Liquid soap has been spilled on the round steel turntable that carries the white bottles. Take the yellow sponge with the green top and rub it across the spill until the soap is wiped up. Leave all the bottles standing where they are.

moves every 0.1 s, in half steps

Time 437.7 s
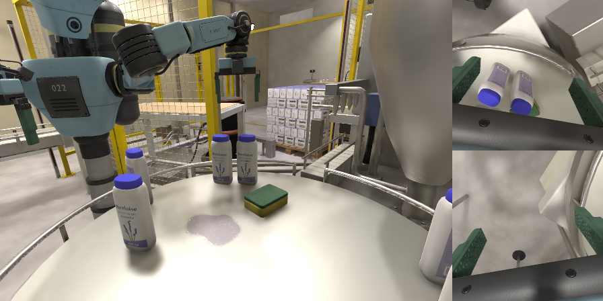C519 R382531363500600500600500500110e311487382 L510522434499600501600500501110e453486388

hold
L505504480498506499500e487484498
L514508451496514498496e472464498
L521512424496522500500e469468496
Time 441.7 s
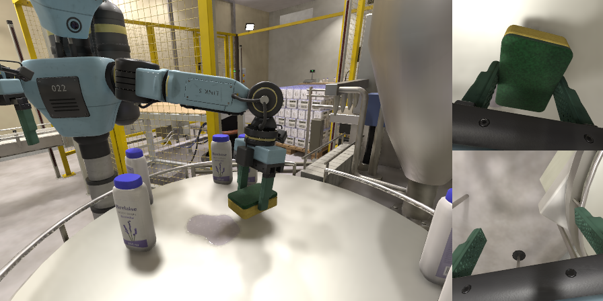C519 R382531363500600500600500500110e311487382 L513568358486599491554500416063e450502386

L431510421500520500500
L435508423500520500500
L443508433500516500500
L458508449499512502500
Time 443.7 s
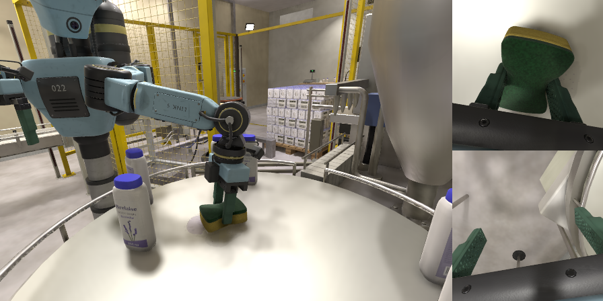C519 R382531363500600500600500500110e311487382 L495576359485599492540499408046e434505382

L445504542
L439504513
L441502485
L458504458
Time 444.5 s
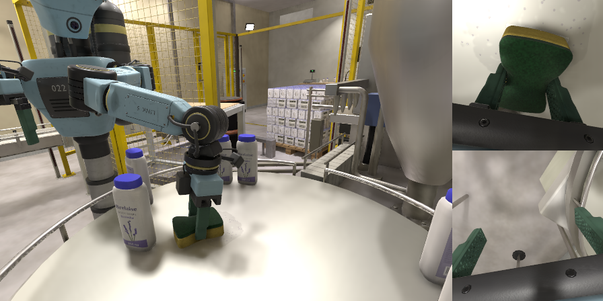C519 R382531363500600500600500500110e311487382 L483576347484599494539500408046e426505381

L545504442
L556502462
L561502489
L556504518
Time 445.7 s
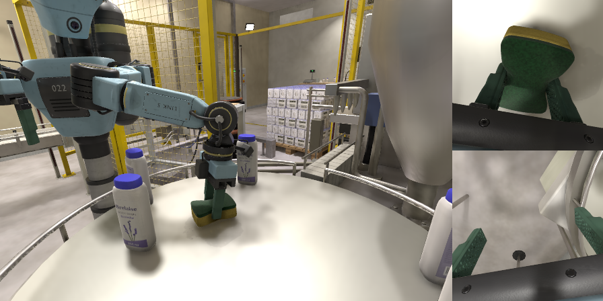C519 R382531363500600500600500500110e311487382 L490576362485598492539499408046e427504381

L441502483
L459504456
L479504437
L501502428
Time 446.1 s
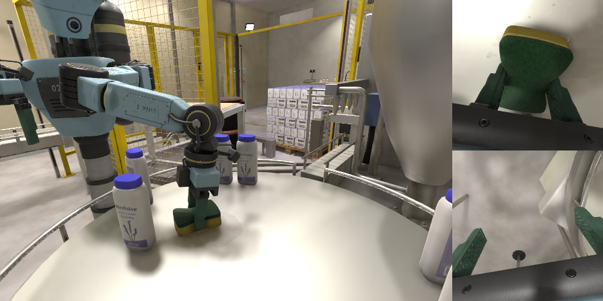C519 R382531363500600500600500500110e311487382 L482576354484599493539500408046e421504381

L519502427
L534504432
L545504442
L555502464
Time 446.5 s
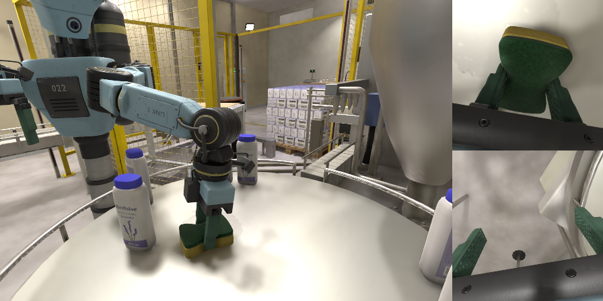C519 R382531363500600500600500500110e311487382 L488576340484599494539501408046e435506382

L558502490
L536504517
L509504537
L487502556
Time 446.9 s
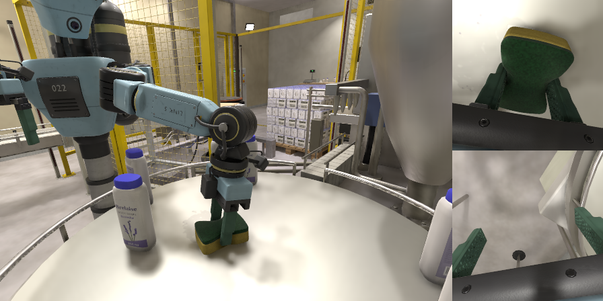C519 R382531363500600500600500500110e311487382 L495576344484598493539500408046e441507383

L475502568
L468504571
L467504569
L468502558
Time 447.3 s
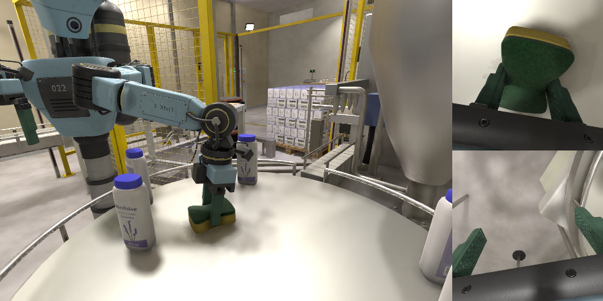C519 R382531363500600500600500500110e311487382 L489576358484598492539499408046e428504381

L472500544
L488480525502500501500
L510458511502496501500
L542458509500490500500
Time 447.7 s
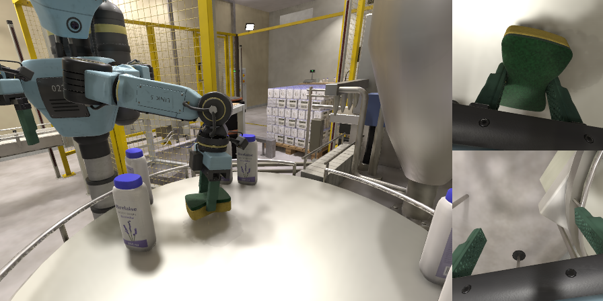C519 R382531363500600500600500500110e311487382 L488570363485599492541499409046e424501381

L568474515500486500500
L585488516502484501500
L592498517502482501500
L593500518500480500500
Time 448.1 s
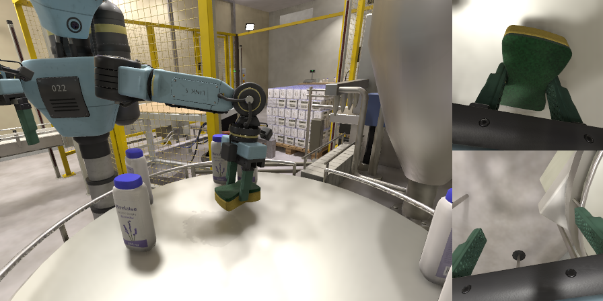C519 R382531363500600500600500500110e311487382 L507568367485598491553501415046e440500383

L590498516498480499500
L575500515498484499500
L555500510500490500500
L529500505500494500500
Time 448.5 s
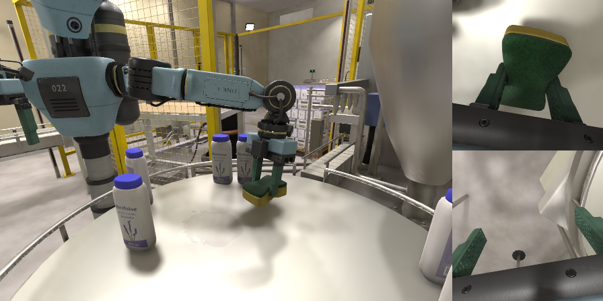C519 R382531363500600500600500500110e311487382 L522568370486598490562501421046e456502388

L508500502
L500500500
hold
L500502500
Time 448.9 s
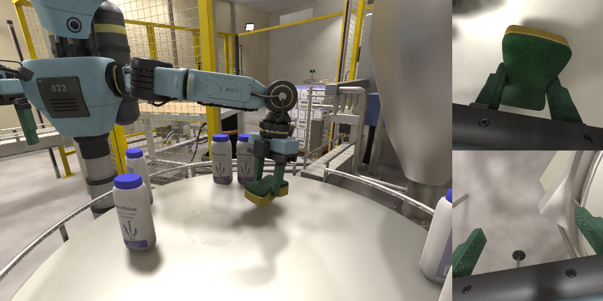C519 R382531363500600500600500500110e311487382 L523568370486598489562500422046e457502389

L500514500
L500528500
L500532500
L500528500500500500540
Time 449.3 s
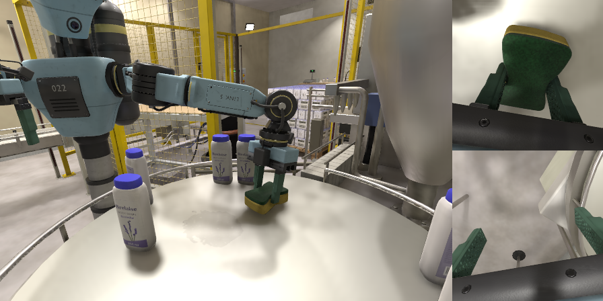C519 R382531363500600500600500500110e311487382 L522574370486598489562500422046e457504389

L500518500500500500540
L501508498500500500540
L500504500500500500530
L500502500
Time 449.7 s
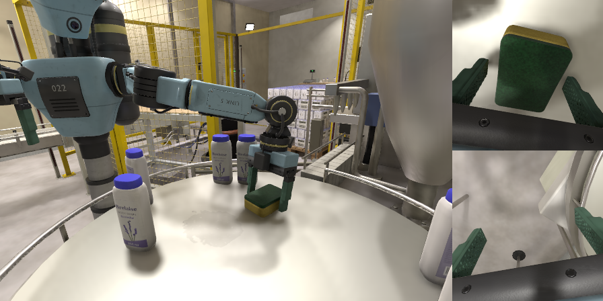C519 R382531363500600500600500500110e311487382 L523575370486598489562500422093e458506389

hold
hold
hold
hold
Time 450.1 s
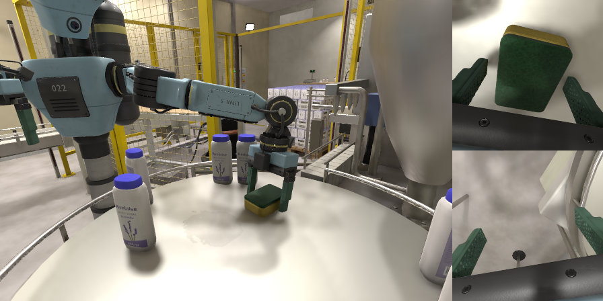C519 R382531363500600500600500500110e311487382 L523575370486598489562500422094e458506389

L505478504
L509456509
L511444510
L513440510
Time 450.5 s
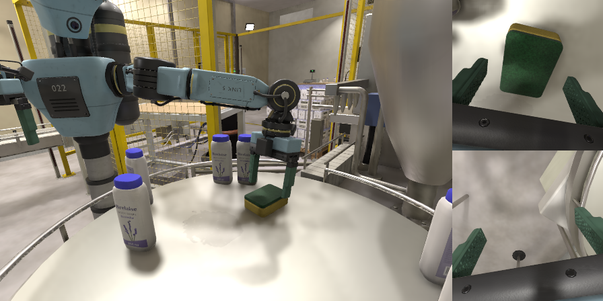C519 R382531363500600500600500500110e311487382 L524566372486598489562500422094e458502389

L514428509
L512420508
L509414509
L507414508
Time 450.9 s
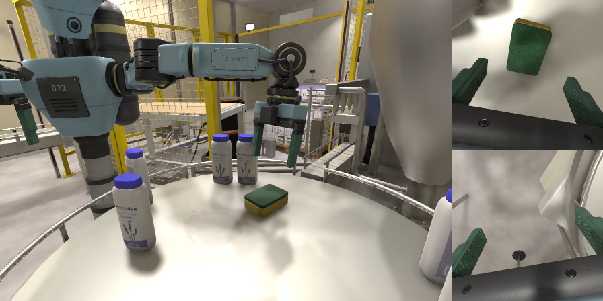C519 R382531363500600500600500500110e311487382 L527548374486598489562500422094e460492391

L506426505
L505444504
L503470504
L502492501
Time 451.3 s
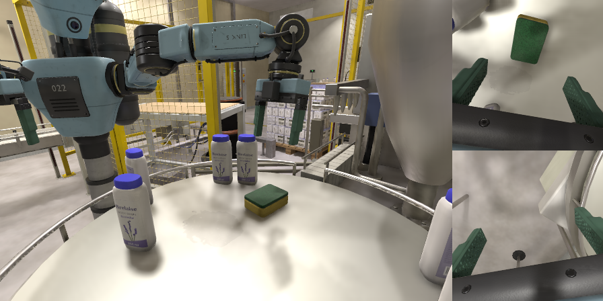C519 R382531363500600500600500500110e311487382 L528538374486598489562500422094e461486392

hold
hold
hold
hold
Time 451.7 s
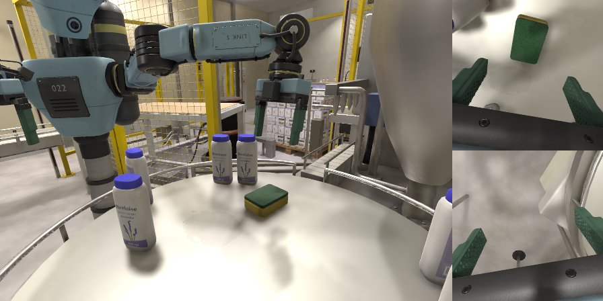C519 R382531363500600500600500500110e311487382 L528538374486598489562500422094e461486392

hold
hold
hold
hold
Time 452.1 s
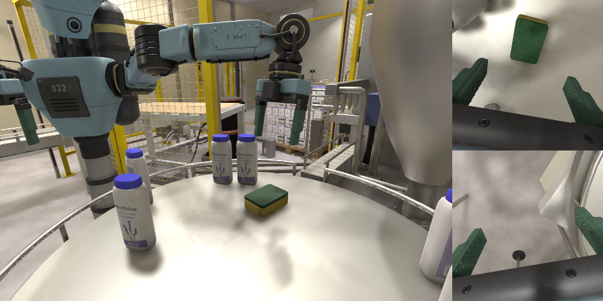C519 R382531363500600500600500500110e311487382 L528538374486598489562500422094e461486392

hold
hold
hold
hold
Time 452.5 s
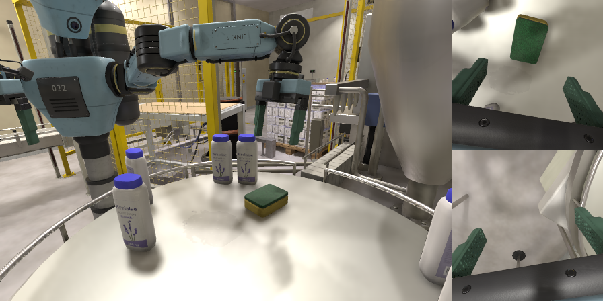C519 R382531363500600500600500500110e311487382 L528538374486598489562500422094e461486392

hold
hold
hold
hold
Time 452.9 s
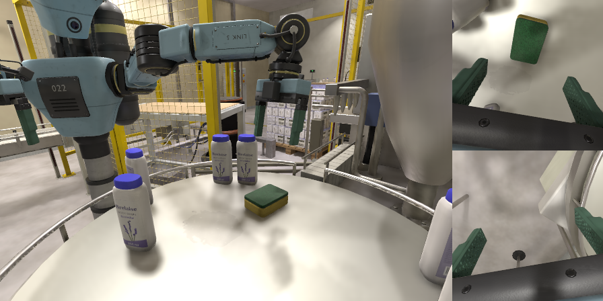C519 R382531363500600500600500500110e311487382 L528538374486598489562500422094e461486392

done
